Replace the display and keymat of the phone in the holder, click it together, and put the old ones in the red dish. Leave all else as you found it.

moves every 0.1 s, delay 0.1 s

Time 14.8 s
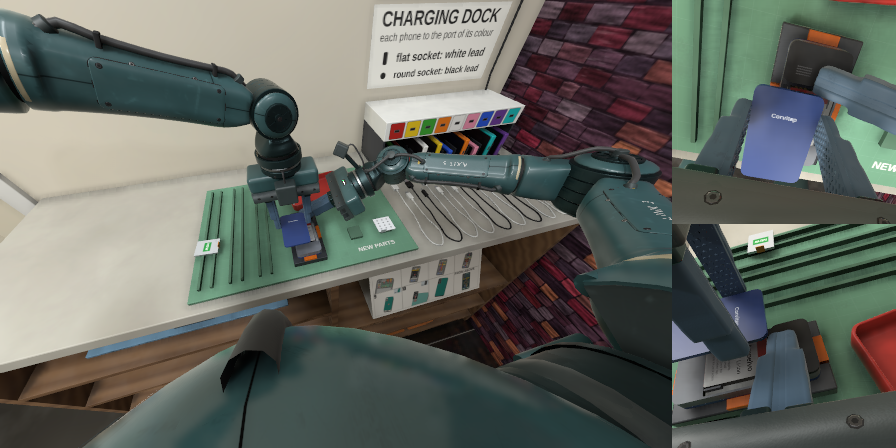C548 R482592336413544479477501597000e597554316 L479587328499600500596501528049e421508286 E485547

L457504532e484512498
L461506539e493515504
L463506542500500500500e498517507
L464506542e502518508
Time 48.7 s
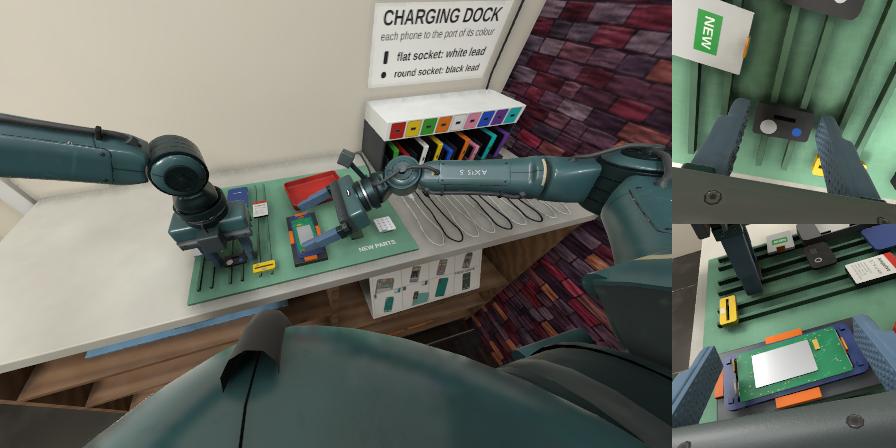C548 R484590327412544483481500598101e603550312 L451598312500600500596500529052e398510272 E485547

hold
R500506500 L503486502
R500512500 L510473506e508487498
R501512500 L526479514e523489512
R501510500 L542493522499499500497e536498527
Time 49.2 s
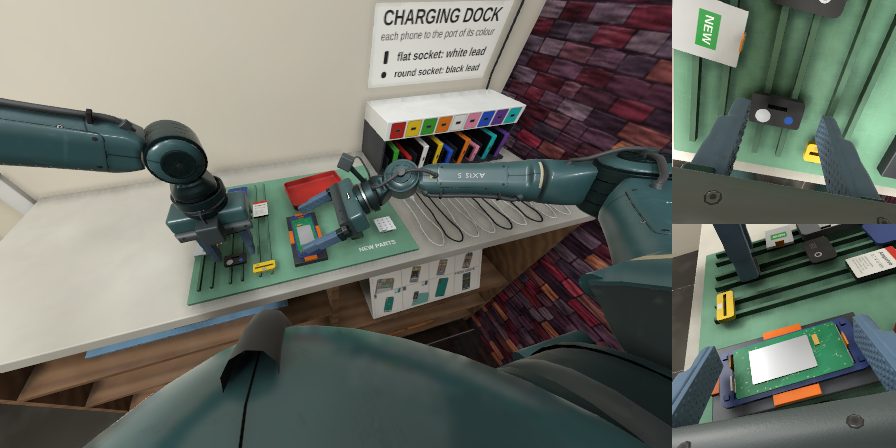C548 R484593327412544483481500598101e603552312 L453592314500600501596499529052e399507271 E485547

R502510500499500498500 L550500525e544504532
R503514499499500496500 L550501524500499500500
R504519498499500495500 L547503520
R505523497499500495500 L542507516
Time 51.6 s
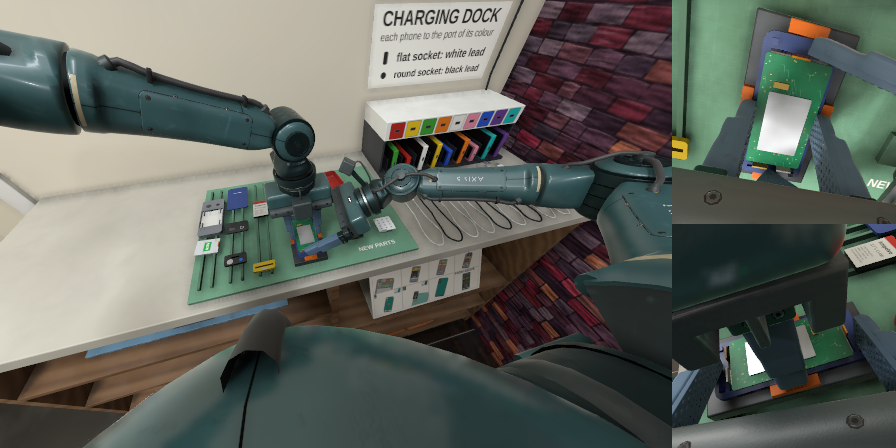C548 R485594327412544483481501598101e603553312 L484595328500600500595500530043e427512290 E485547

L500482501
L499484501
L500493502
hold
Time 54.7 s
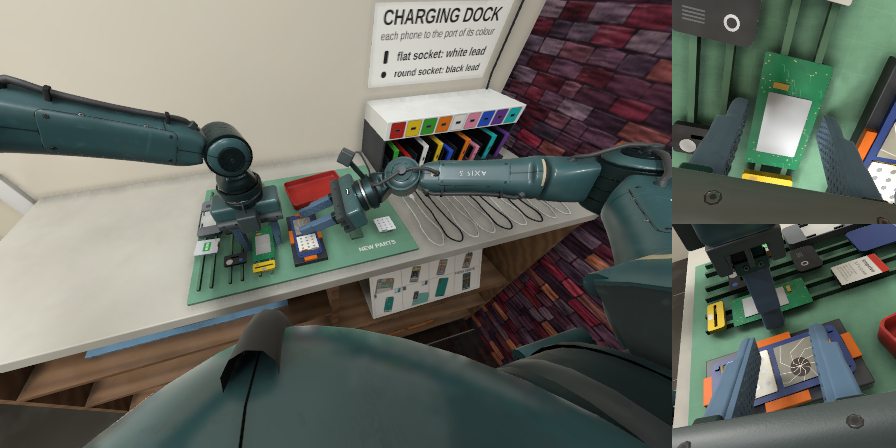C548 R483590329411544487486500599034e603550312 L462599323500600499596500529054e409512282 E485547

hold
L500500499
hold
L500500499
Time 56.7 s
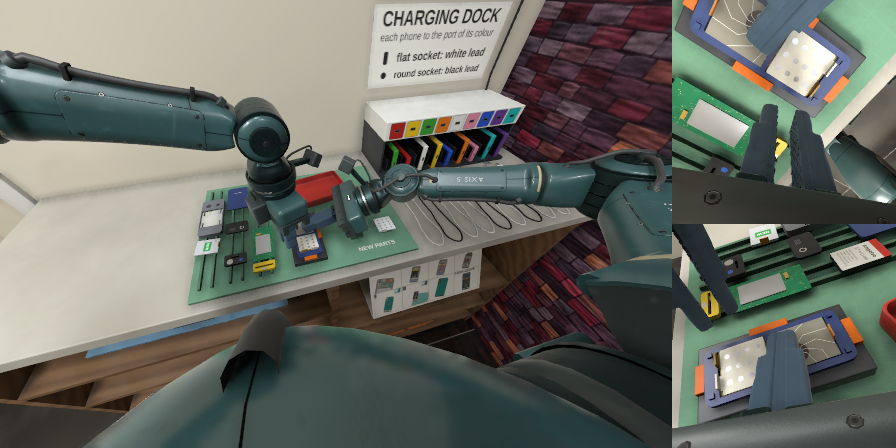C548 R484594330411544488486500599000e603552312 L479589318500600500556500417012e415513286 E485547

L525500502500523499500e519505510
L522501505500512500500e519503508
L515501505500504500500
L507501503
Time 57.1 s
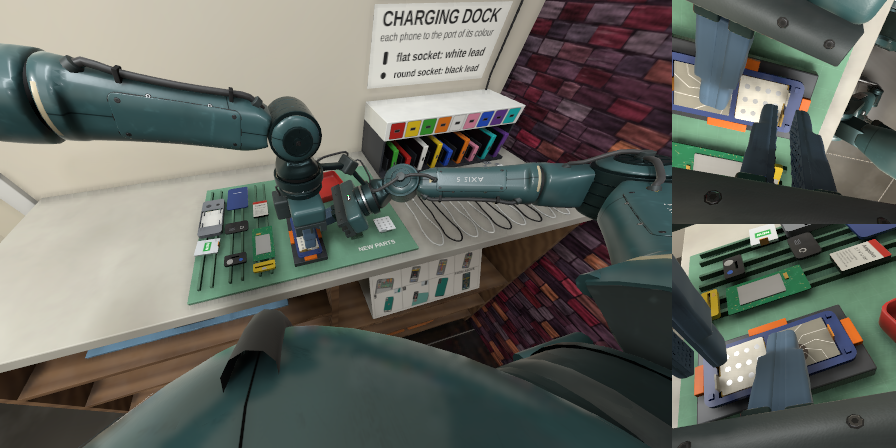C548 R484594330411544488486500599000e602552312 L489589318500600500530500405012e422515290 E485547

hold
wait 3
L499501502
L499501503
hold
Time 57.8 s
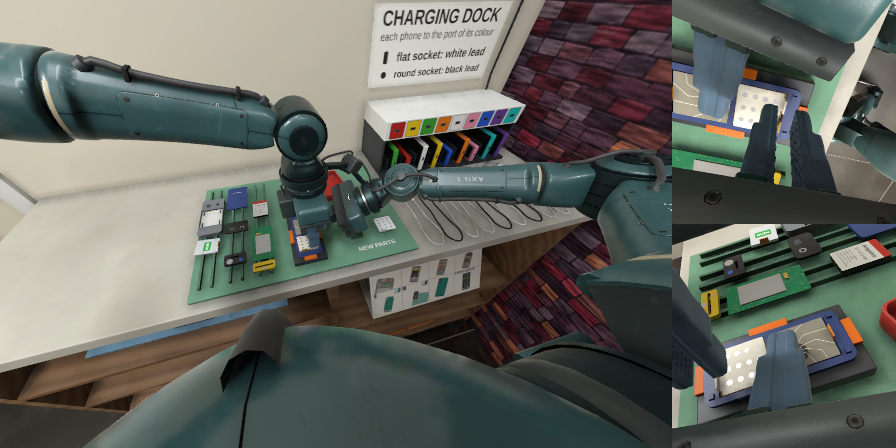C548 R484594330411544488486500599000e603552312 L490589319500600500531500405012e424515290 E485547

hold
hold
L500509501
L501516501499501500500
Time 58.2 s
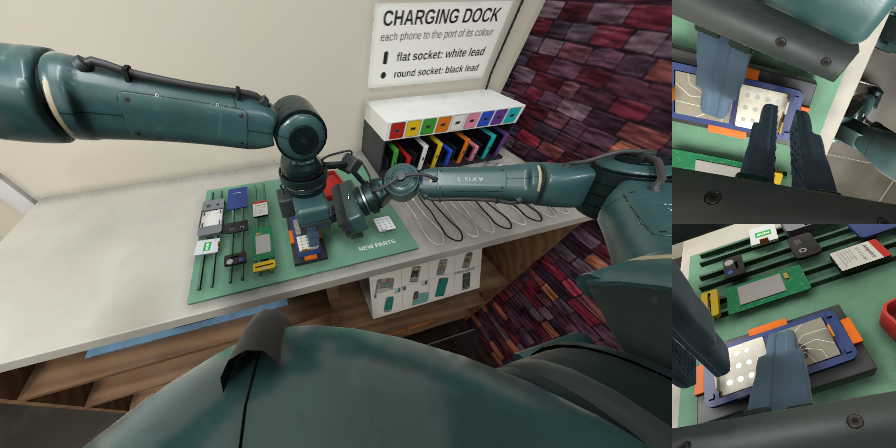C548 R484594330411544488486500599000e603552312 L489589319500600500531500405012e424515290 E485547

L501516501
L500512501500500500488
L500507500500500500500
hold
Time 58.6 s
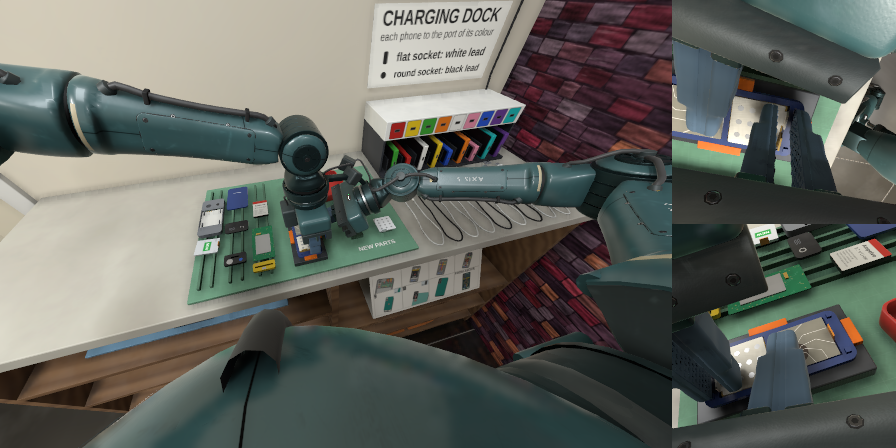C548 R484594330411544488486500599000e603552312 L490595319500600500530500405012e424519292 E485547

hold
L499503502
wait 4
L499496502
L499489502
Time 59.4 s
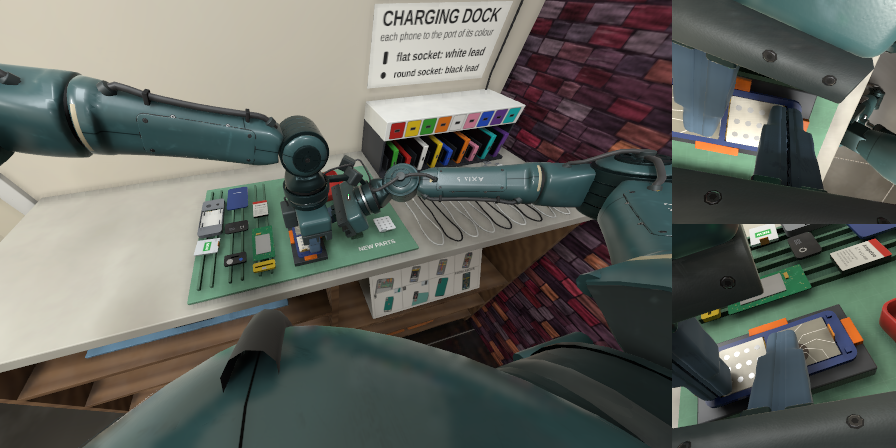C548 R484594330411544488486500599000e603552313 L490595319500600500530500405000e424519292 E485547

L500484501
L500487501
L499493501
hold
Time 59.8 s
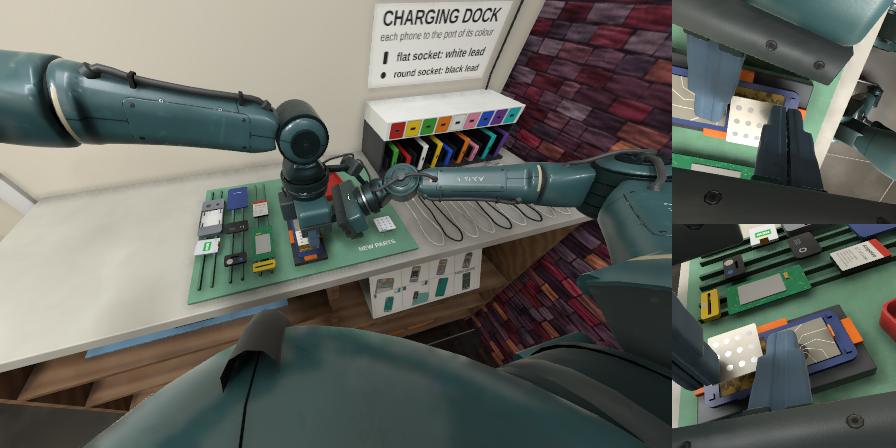C548 R484594330411544488486500599000e603552312 L490590318500600500530500405000e424516291 E485547

hold
hold
R501515498499500496500 L484501496e487495494
R499509499499500498500 L467502490e471492486
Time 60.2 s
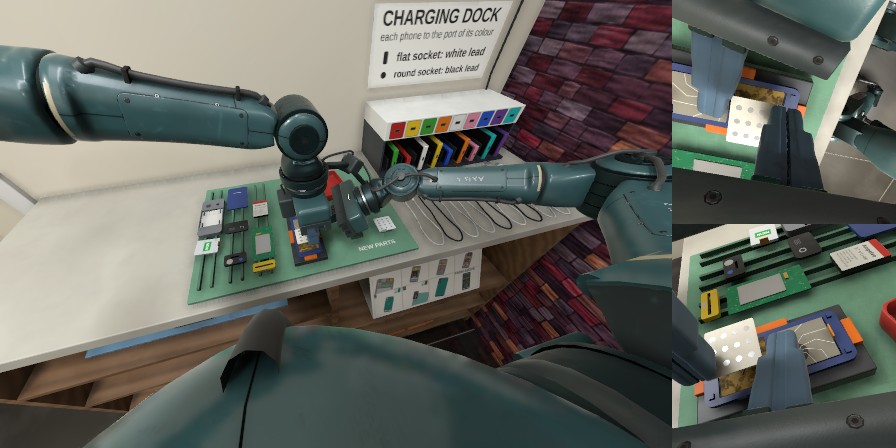C548 R484594330411544488486500599000e602552312 L489589318500600500530500405000e423516290 E485547

R498504499499500499500 L456501486
R498498499500499498512 L451501484500501500500
R499489497502498492500 L449501482
R500483493504498484500 L448501482e458500468
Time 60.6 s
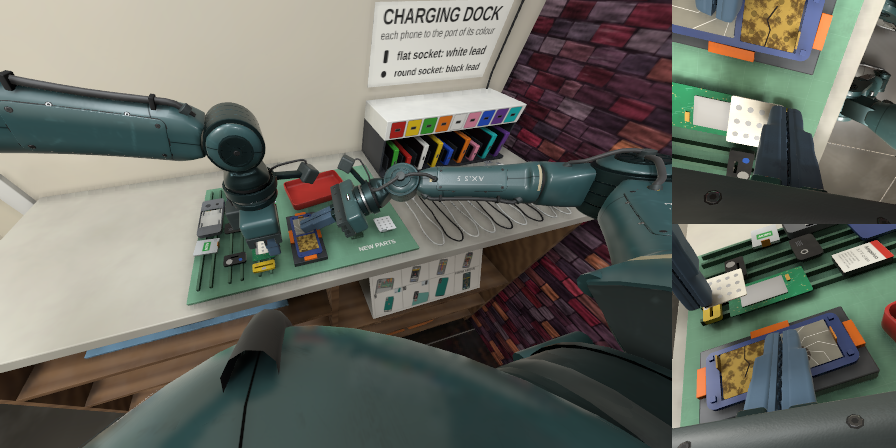C548 R484593329411544487486501599001e603552312 L472589312500600500529500404000e407514281 E485547

R502489488505497474500 L449501482500500501500e461500465
R504499486507496466500e466445516 L451503482e463505464
R504503486508496462500e455448516 L460510486e472509471
R505503486508496462500e445451513 L473518491
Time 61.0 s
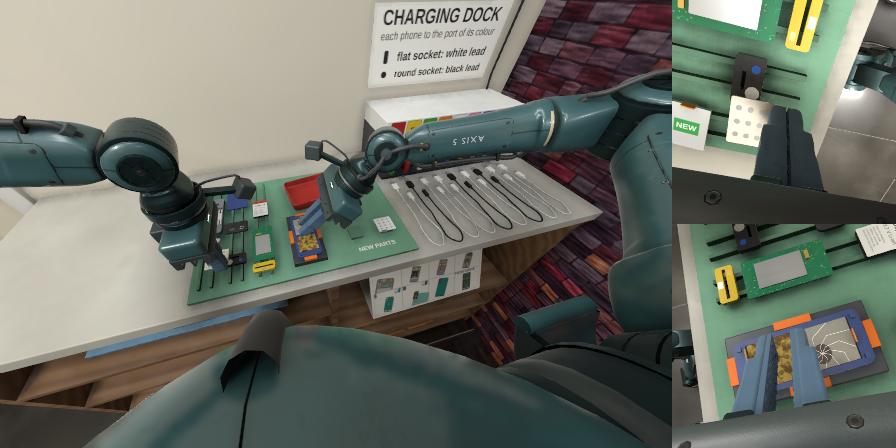C548 R485589323439578488479498598012e594531318 L448590303500600500529500404000e389515266 E485547

R505503486508496463500e438454508 L486519495
R504503486507496466500e436463503 L495515498500501501512
R504502488506496473500 L500509500
R503501491504497481500
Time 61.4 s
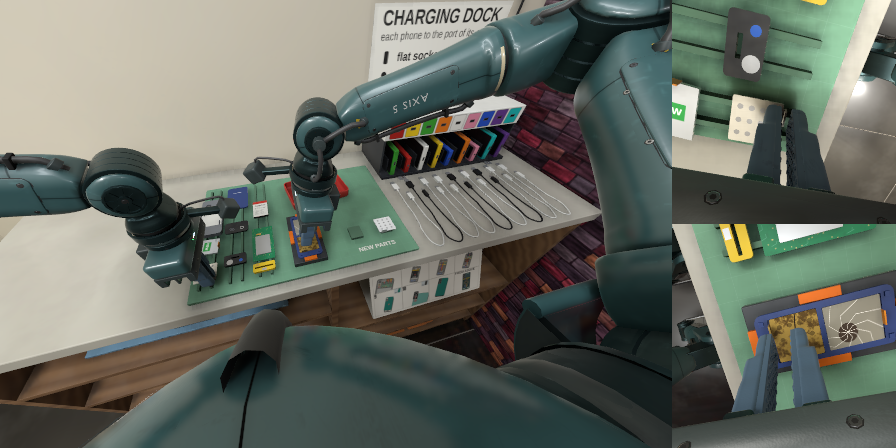C548 R487591318483598496473499596012e568512321 L443597301499600500528500404006e384519261 E485547

R501501495
R500501498500500497500
hold
hold
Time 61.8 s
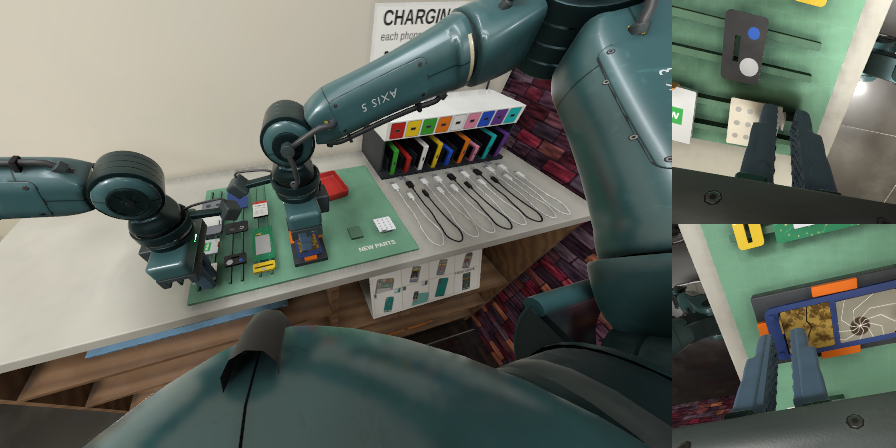C548 R488591316501600500471500596012e558508320 L443598300499600500528500404012e384520262 E485547

hold
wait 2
L500500499
hold
hold
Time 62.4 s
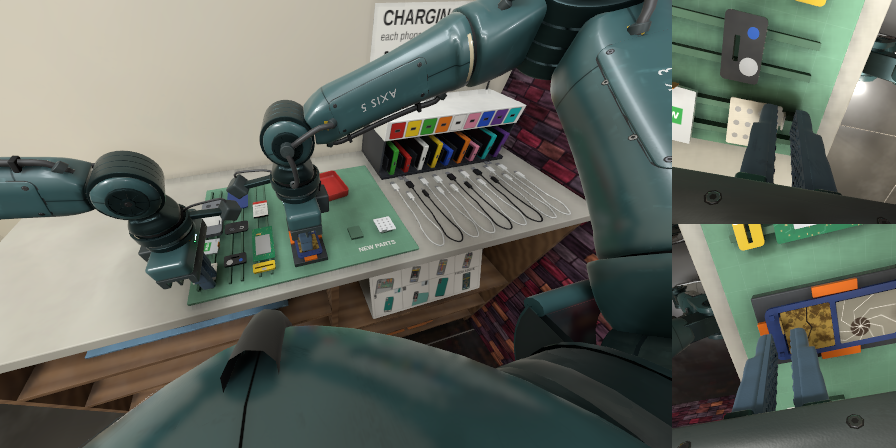C548 R488591316501600500471501596012e558508321 L443598300499600500528500404012e384520262 E485547

hold
R501509500
R502516500
R502516500500499501500
R501511501
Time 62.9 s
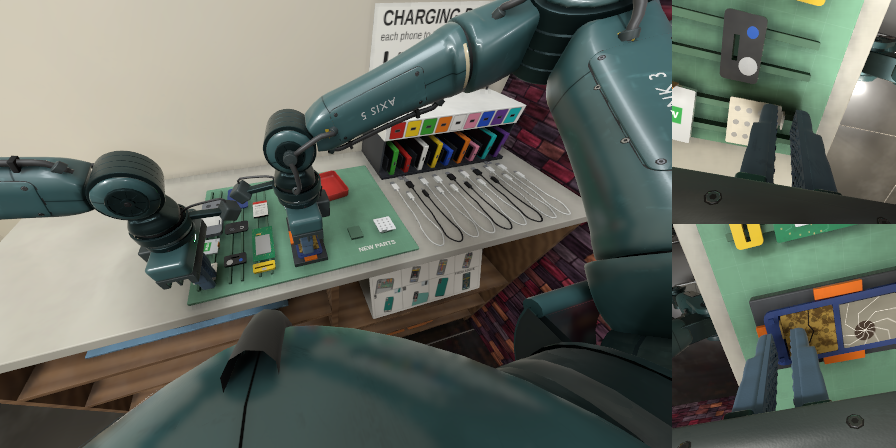C548 R488594316501600499471501596012e558510321 L443598300499600500528500404012e384520261 E485547

R500506500500500500500
R499503500500500500488
hold
hold
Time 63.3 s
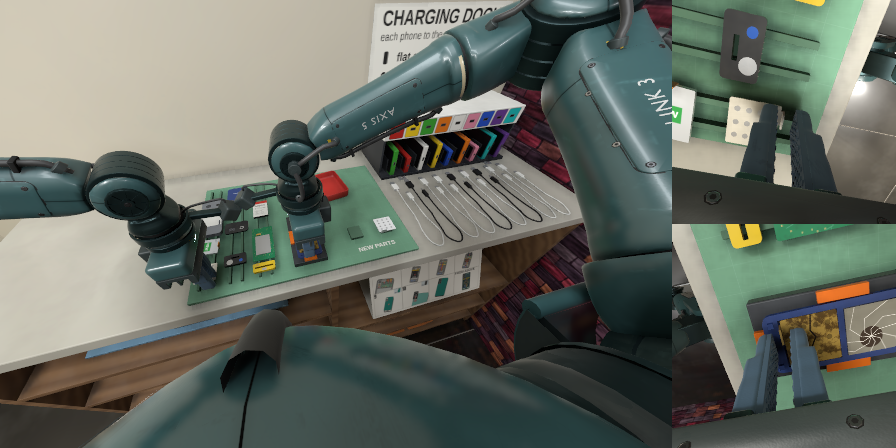C548 R488597316500600500470500595012e557511322 L443598300499600500528500404012e384520262 E485547

hold
hold
hold
R500494501
R502486503
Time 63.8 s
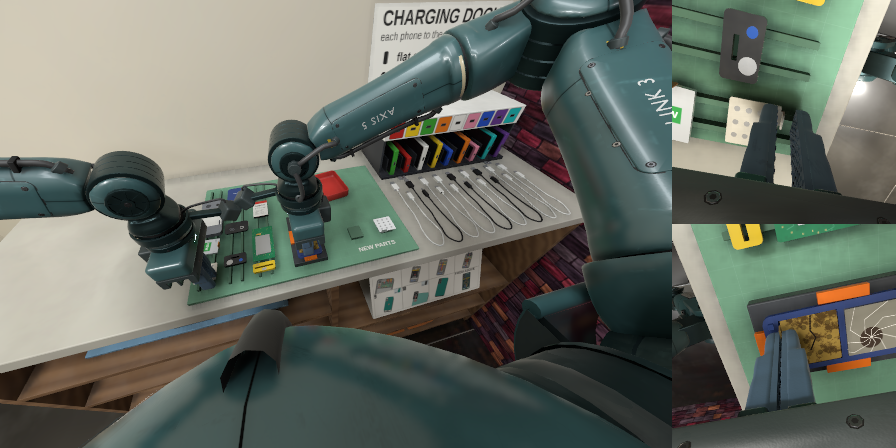C548 R488597316500600500470500595000e557511322 L443598300499600500528500404012e384520262 E485547

R509487515
R519494529500501500500
R526499540e525505499
R529500545
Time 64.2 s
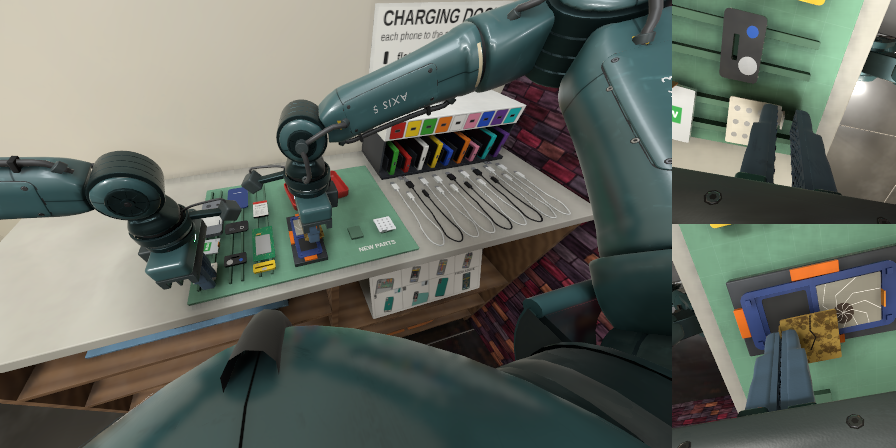C548 R491592320500600500470500595000e564511321 L443598300499600500528500404012e384520262 E485547

R530499546500501500500
R529501545
R524510537
R517518526
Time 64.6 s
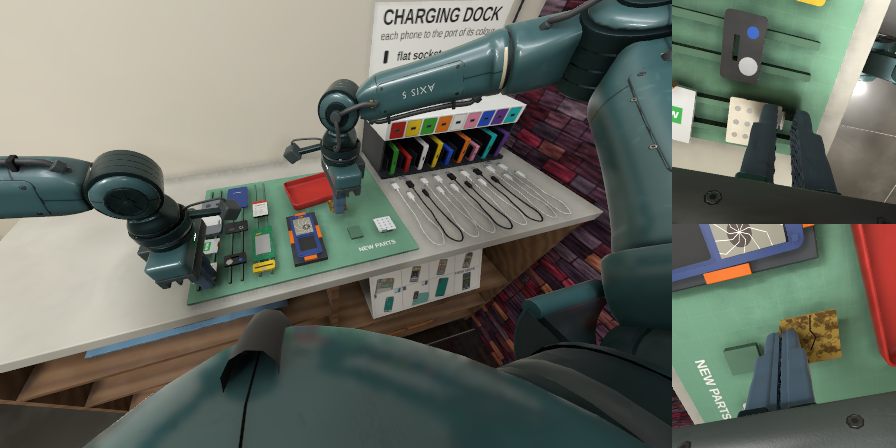C548 R505592342499600499471501596000e574514321 L443597300499600500528500404012e384519261 E485547

R509520514
R502518504501500500512
R500511500
hold
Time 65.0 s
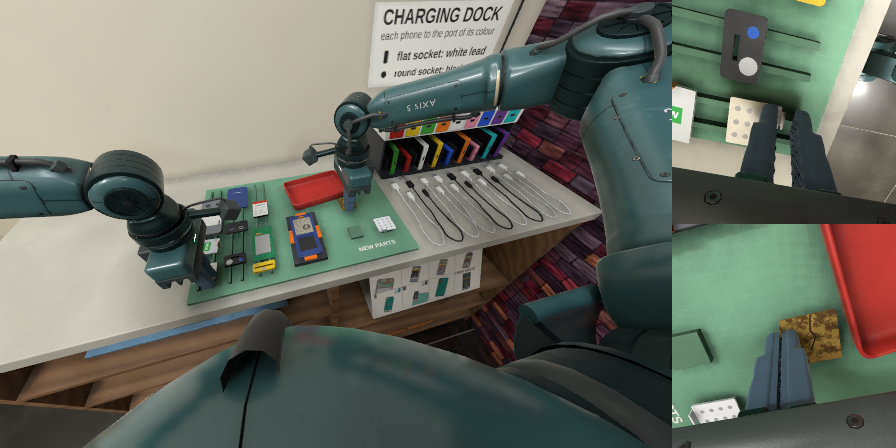C548 R510600349499600499471500596004e576520322 L443597300499600500528500404012e384519261 E485547

hold
hold
hold
R501487499e501491497
R505474495
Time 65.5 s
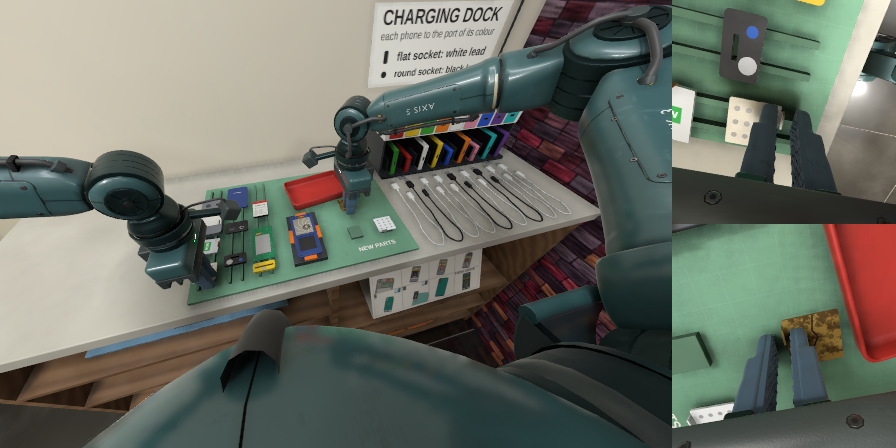C548 R510600349499600500471500596012e576520322 L443597300499600500528500404012e384520262 E485547

R518475483
R532487472
R538495467
R537499468e539498478
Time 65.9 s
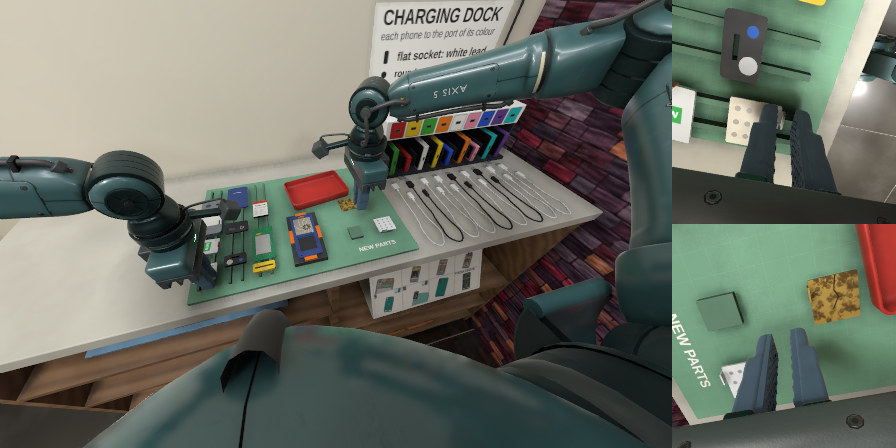C548 R517592343499600500471500596012e586515317 L443597300499600500528500404012e384520261 E485547

R528503476
R517505484
R508504492
hold
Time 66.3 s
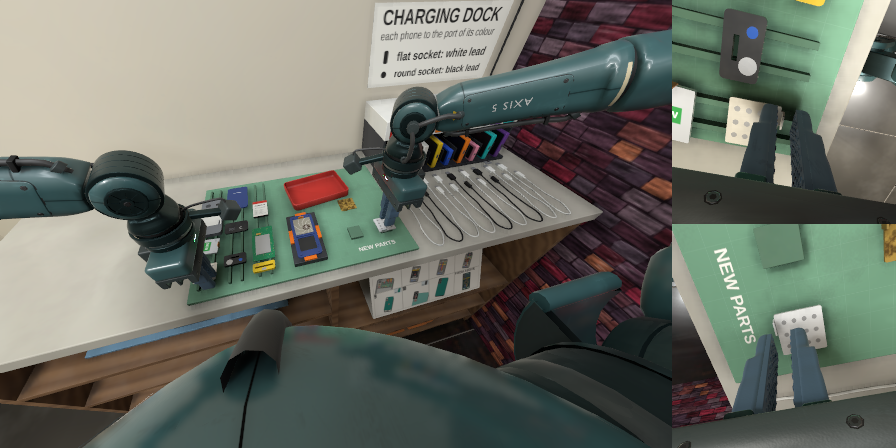C548 R530592332499600500471500596012e599515310 L443597300499600500528500404012e384520261 E485547

hold
hold
hold
R500508500500501499500
R500516500e499510505
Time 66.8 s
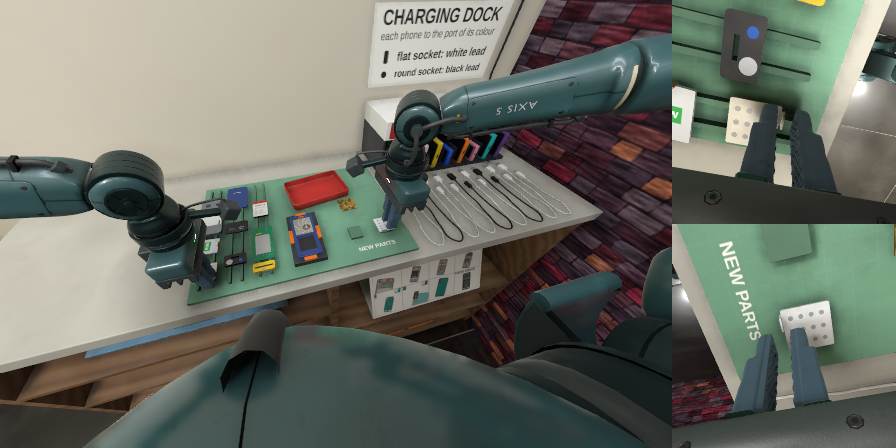C548 R530592331499600500472500596012e600515309 L443597300499600500528500404012e384519261 E485547

R500516501e501514505
R501511501e502511503
R501506500
hold
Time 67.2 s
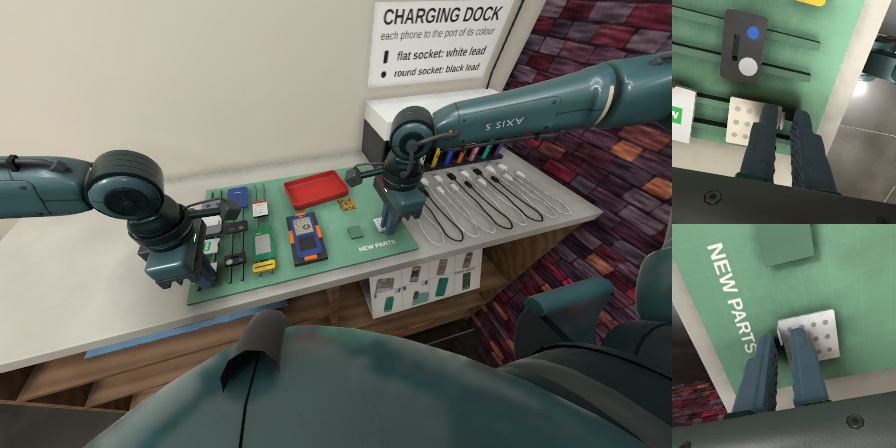C548 R530598332500600500472500596012e599520311 L443597300499600500528500404012e384519261 E485547

hold
R500502499500500500488
hold
hold
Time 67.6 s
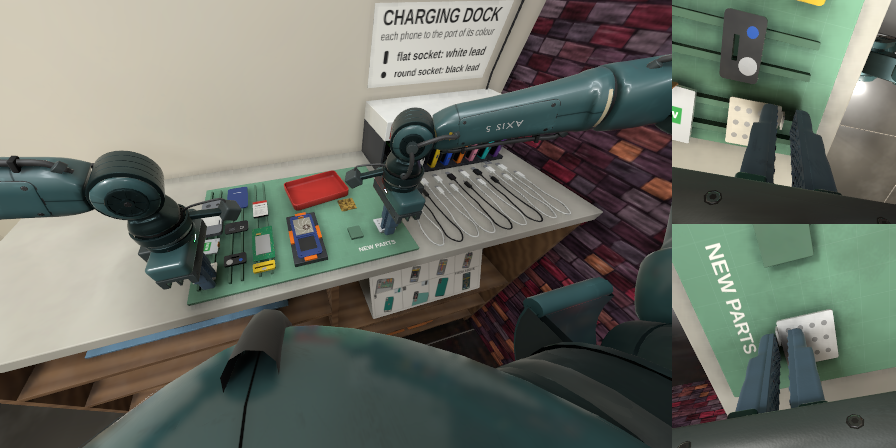C548 R530598332500600500472500596005e600520311 L443598300499600500528500404012e384520261 E485547

hold
hold
hold
R499490500
R494479498
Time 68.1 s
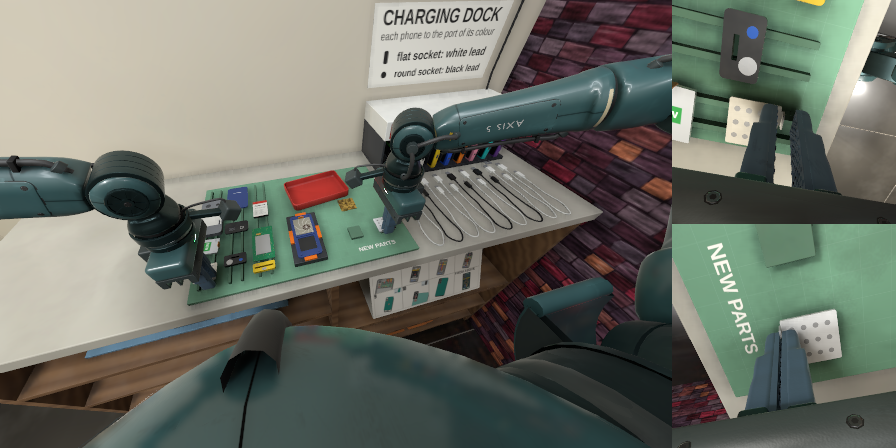C548 R530598331500600500472500596000e600520311 L443598300499600500528500404012e384520262 E485547

R479480492
R465489487500499500500
R457496485
R455499484e457489516
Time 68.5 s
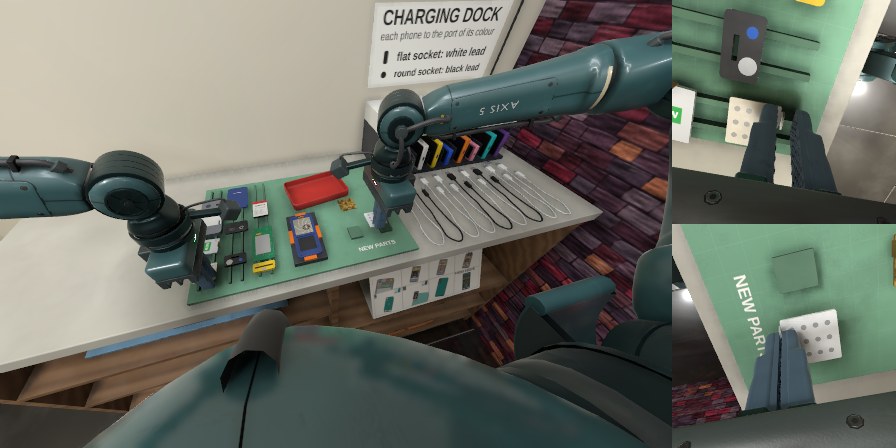C548 R522591328500600500472500596000e593516314 L443597300499600500528500404012e384519261 E485547

R455500483e456490514
R455500484500499501500e456493511
R457500485
R462500486
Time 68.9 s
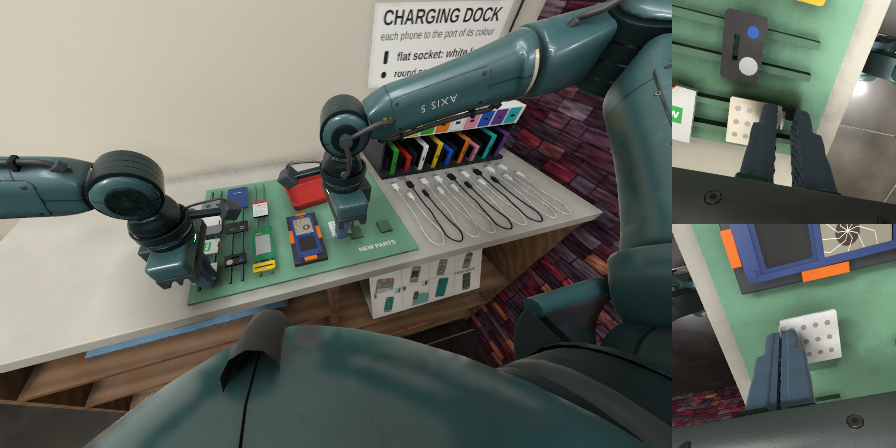C548 R502591321500600500471500596000e574512320 L443597300499600500528500404012e384519261 E485547

R471499489
R481500493
R490500497
hold
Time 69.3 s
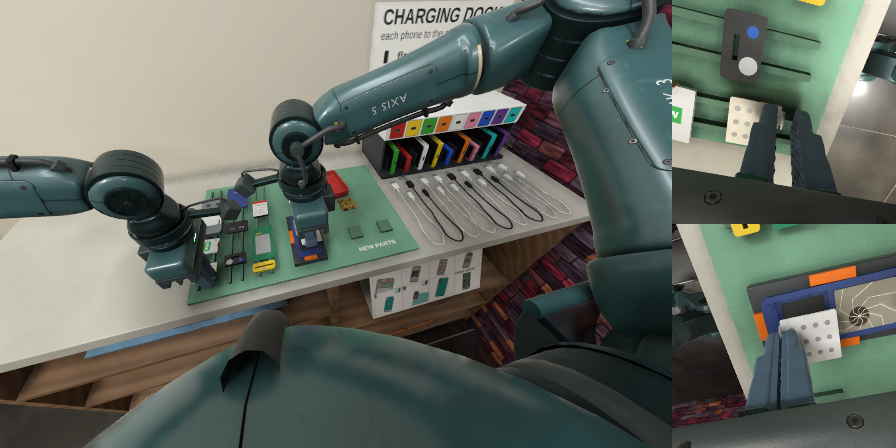C548 R490591316500600500471500596000e561511322 L443597300499600500528500404012e384519261 E485547

R500500500
hold
R500500500
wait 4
R500499500
hold
hold
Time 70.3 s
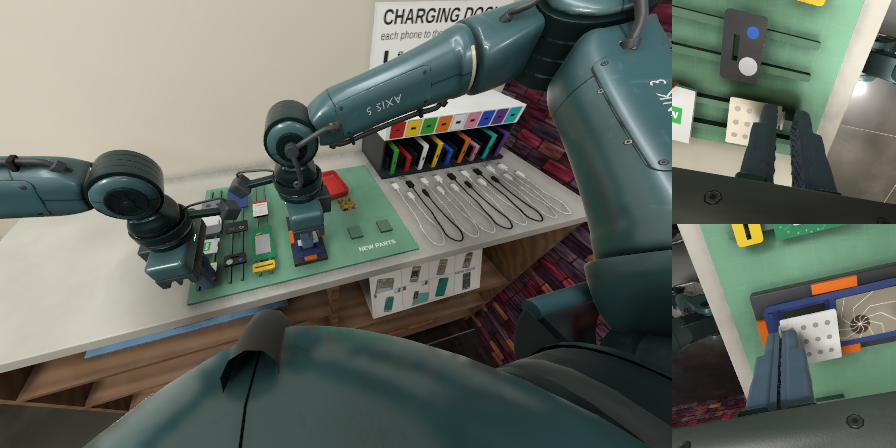C548 R488591316500600500471500596000e560511322 L443597300499600500528500404012e384519261 E485547

hold
R501505499498500497500
R503509499496499494500
R502510499497499495500
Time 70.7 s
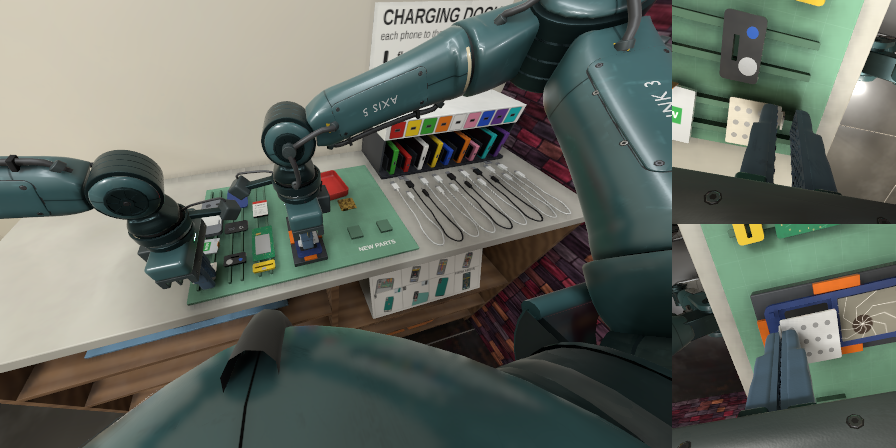C548 R489591316502600499471501596000e559512322 L443597300499600500528500404012e384519261 E485547

R501508500498500497500
R500506500
R499504500
R497502501
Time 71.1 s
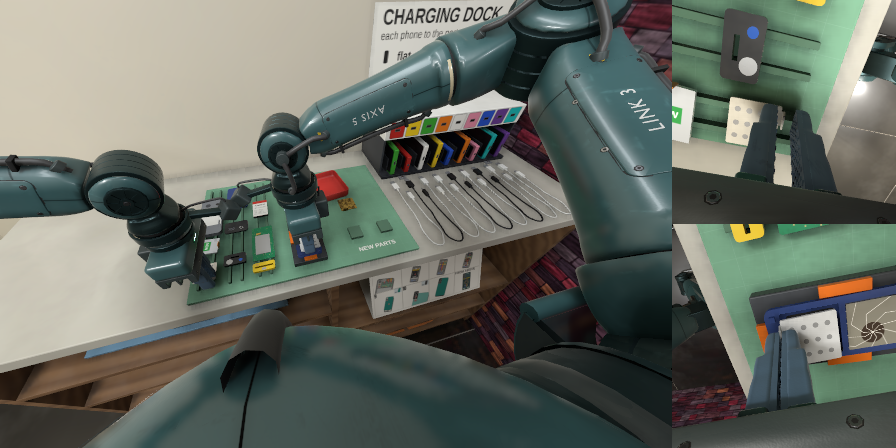C548 R489595315507600495470506595000e556514323 L443597300499600500528500404012e384519261 E485547

R496501502
R497501502501500502500
R498501501502500504500
R499502501503500505500
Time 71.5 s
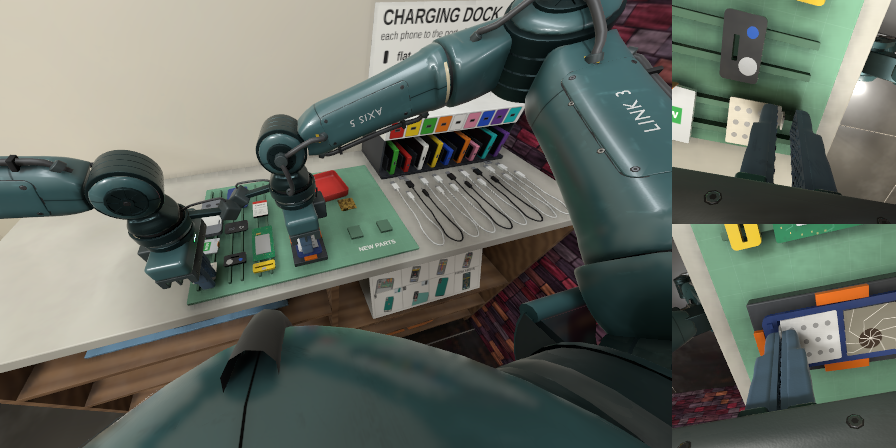C548 R488596316506600496470506595000e556515323 L443597300499600500528500404012e384519261 E485547

R500502500503500505500
hold
R501500500
hold
